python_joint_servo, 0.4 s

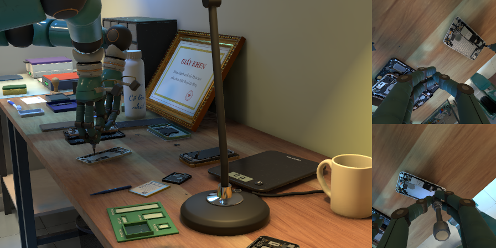R joints 124 53 -100 102 100 -69 -151, 498 -89 65, 1 0 -100, -73 -69 0, 4, tips 0 -10 145, 12 9 146, -12 13 145. L joints 107 35 -73 60 -77 93 -90, 562 49 56, -29 -12 -95, -70 -65 29, 0, tips 0 6 145, 12 -4 146, -12 -3 146. Torso joints 381. Base. Camera 172 -1256 391, 43 87 -25, 90 -45 -2
right.servo_j([2.156, 0.922, -1.742, 1.785, 1.737, -1.201, -2.634])
right.gripper.move(0.004)
right.move_thumb(0.000, -0.010, 0.145)
right.move_index(0.012, 0.009, 0.146)
right.move_middle(-0.012, 0.013, 0.145)
left.servo_j([1.865, 0.613, -1.276, 1.042, -1.347, 1.618, -1.578])
left.gripper.move(0.000)
left.move_thumb(0.000, 0.006, 0.145)
left.move_index(0.012, -0.004, 0.146)
left.move_middle(-0.012, -0.003, 0.146)
torso.move(0.381)
base.move(0.000, 0.000, 0.000)

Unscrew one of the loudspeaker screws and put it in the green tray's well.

right.servo_j([2.188, 0.920, -1.794, 1.789, 1.760, -1.168, -1.854])
right.gripper.move(0.000)
right.move_thumb(0.000, 0.009, 0.136)
right.move_index(0.012, 0.000, 0.142)
right.move_middle(-0.012, -0.008, 0.136)
left.servo_j([1.860, 0.610, -1.278, 1.039, -1.348, 1.615, -1.580])
left.move_thumb(0.000, 0.004, 0.144)
left.move_index(0.012, -0.002, 0.145)
left.move_middle(-0.012, -0.002, 0.146)
torso.move(0.383)
